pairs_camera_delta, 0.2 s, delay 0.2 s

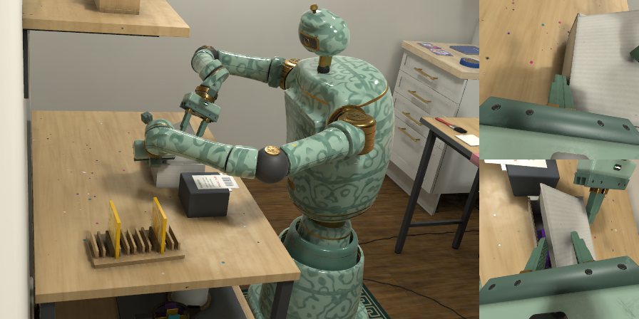R -149 -67 1767, -35 91 -21, -79 -41 -46, 42. L -256 0 1713, -26 27 93, 96 -4 28, 0. Base. Camera 828, 13 -89 -43

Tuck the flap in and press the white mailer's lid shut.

R: position x=+2 y=+7 z=+4 grip=+5 | L: position x=+0 y=+0 z=+0 | base forward=+0 left=+0 turn_left=+0.0
